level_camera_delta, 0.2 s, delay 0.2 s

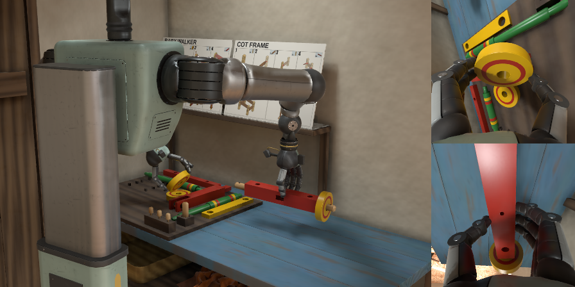R 245 580 1774, -1 100 2, 55 -2 84, 39, tips 0 -30 145, 23 27 146, 0 27 146, -23 27 146. L -150 596 1967, 60 80 -1, -76 56 -34, 92, tips 0 56 145, 23 -52 147, 0 -54 147, -23 -78 145. Base. Camera 731, 0 23 97, 100 0 0

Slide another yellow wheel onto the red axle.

R500498500500500500485t500524493i500487497m500486495r500487497 L565491500475496475486t500472498i500522499m500522500r500500500 B500500500
